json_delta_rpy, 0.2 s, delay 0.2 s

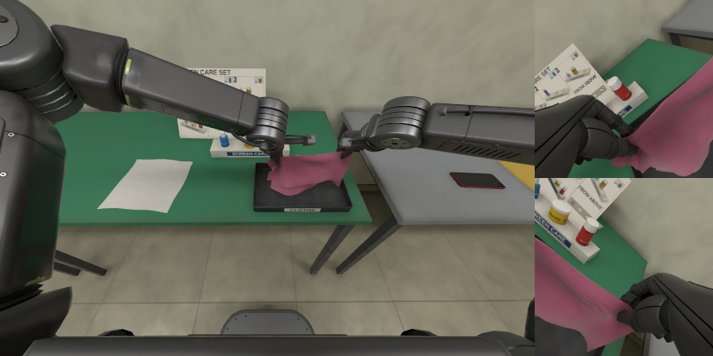R 503 -216 193, 3 0 -100, 100 0 3, 0, tips 13 48 101, 20 58 105, 6 58 104, -8 36 47, -18 35 43. L 502 -28 191, 0 -8 -100, -100 0 0, 0, tips 13 -34 106, 23 -42 105, 2 -40 106, -8 -36 47, -18 -35 43. Base. Head 0 49. Camera 132 -1 535, 66 0 -75, 0 -100 0

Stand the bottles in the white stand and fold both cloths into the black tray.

{"right": {"position": {"x": 0.0, "y": 1.1, "z": 0.1}}}
